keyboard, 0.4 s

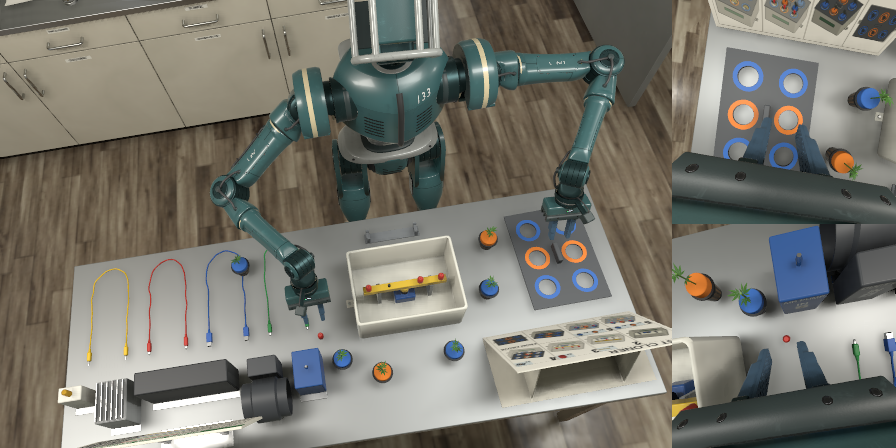R -182 1477 446, 7 93 -36, -98 0 -19, 34. L 491 1448 655, 2 94 -35, -100 -1 -8, 32. Base. Camera 1617, -7 90 44, 100 8 0

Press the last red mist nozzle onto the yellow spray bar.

R> a1 f51 w1 q7 L> d24 f59 w3 k2 q5
